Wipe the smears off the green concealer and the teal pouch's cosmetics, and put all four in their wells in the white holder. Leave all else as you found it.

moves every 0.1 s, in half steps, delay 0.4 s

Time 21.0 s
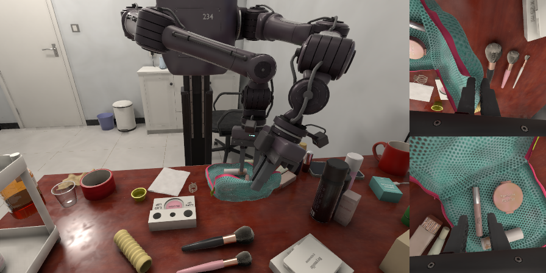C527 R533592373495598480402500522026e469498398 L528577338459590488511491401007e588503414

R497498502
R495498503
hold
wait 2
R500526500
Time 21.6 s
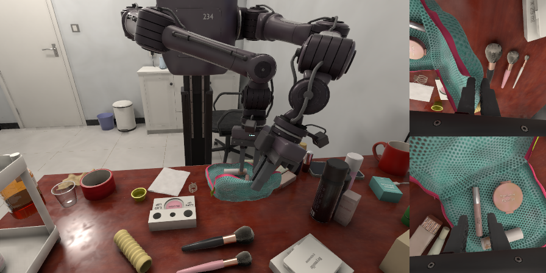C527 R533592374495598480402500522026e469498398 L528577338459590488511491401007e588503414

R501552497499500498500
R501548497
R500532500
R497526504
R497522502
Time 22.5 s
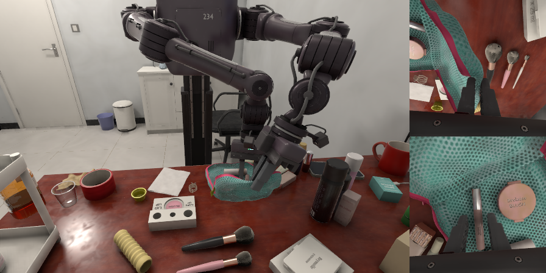C527 R533603373496598480402500522026e470504399 L528577338459590488511491401007e588503414

hold
hold
hold
hold
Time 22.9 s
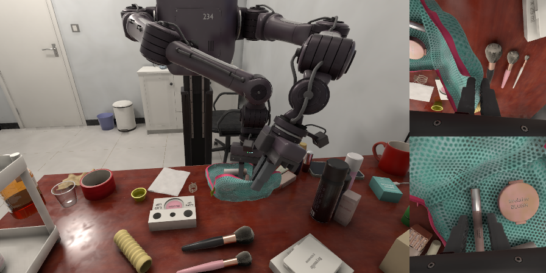C527 R533605373496598480402500522026e471505400 L528577338459590488511491401007e588503414

hold
hold
hold
hold
hold
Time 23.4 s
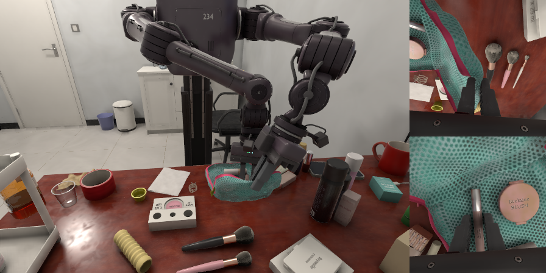C527 R533605373496598480402500522012e471505400 L528577338459590488511491401007e588503414

R497456504
R495416503
R479416503
R462436505500496500500e458456478
R435464507500494500500e440464474
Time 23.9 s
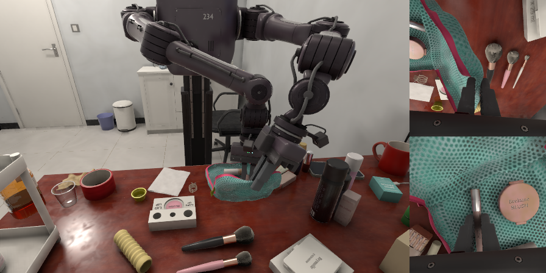C527 R533604373496598480402500522009e471505400 L528577338459590488511491401007e588503414

R410488507500492500500e421466473
R395500509500490500500e409472477
R390504511501488502500e400484485
R390508511503488501500e399488492
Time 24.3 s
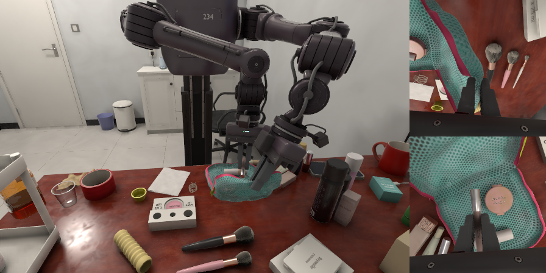C527 R528588373497598479402501519009e463495395 L528577338459590488511491401007e588503414

R390508509500490500500
R391508511500490500500
R391508511501488502500e389506519
R390506509501488502500e393506526
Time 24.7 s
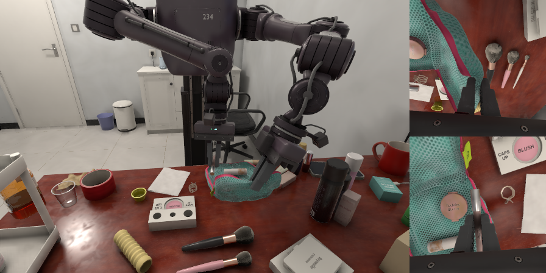C527 R505588376498598479401500511009e443489391 L528577338459590488511491401007e588503414

R390508509500490500500e394496536
R392508508500490500500
R393508510500490500500
R398512511500490500500
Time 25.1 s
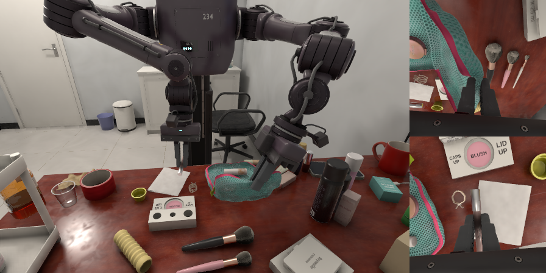C527 R480590378500598479400500503009e418488393 L528577338459590488511491401007e588503414

R411520509500490500500
R441538505e454526537
R471556502499498503500e483548514
R491552500e502542499
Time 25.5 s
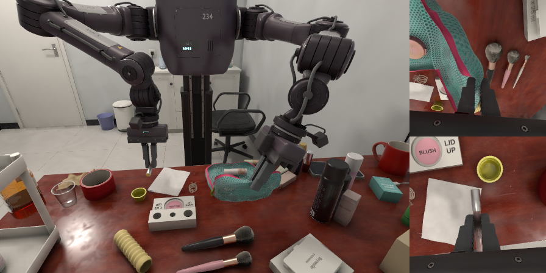C527 R456592380501598479400500495009e395487404 L528577338459590488511491401007e588503414

R499536503500500500516e505518493
R501516502e503510496
Re501504497
hold
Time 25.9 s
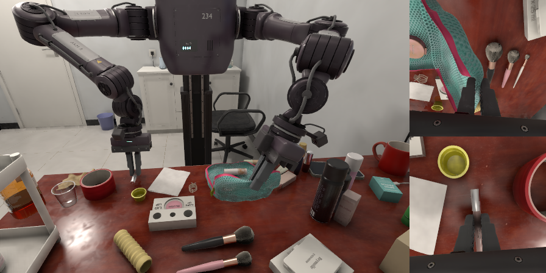C527 R445602381501598479400500491009e383493413 L528577338459590488511491401007e588503414

hold
hold
hold
hold
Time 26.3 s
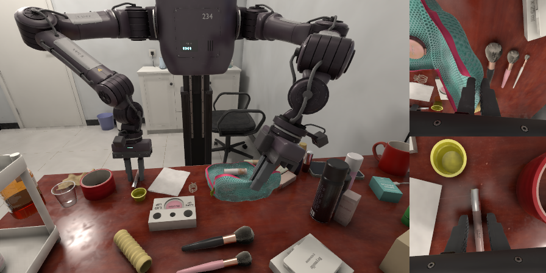C527 R445606381502598479400500491025e384496413 L528577338459590488511491401007e588503414

hold
hold
R504498503
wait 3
R502462503
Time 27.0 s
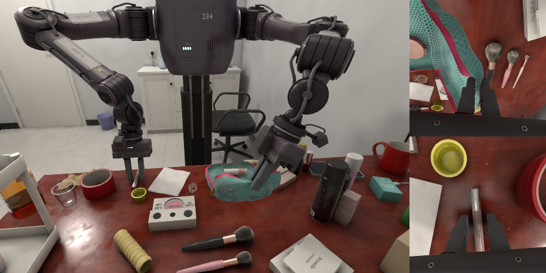C527 R445606381502598479400500491025e384496413 L528577338459590488511491401007e588503414

R505428502497498499540
R522428499496496497540
R544448496495494498540
R570472493492490498537e543490458
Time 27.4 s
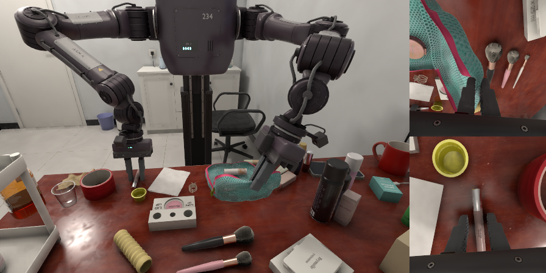C527 R445605381502598480400500491025e384496413 L528577338459590488511491401007e588503414

R591488490488488495500e560496448
R602494489485486494500
R603496491484486495500
R601496492483486494500
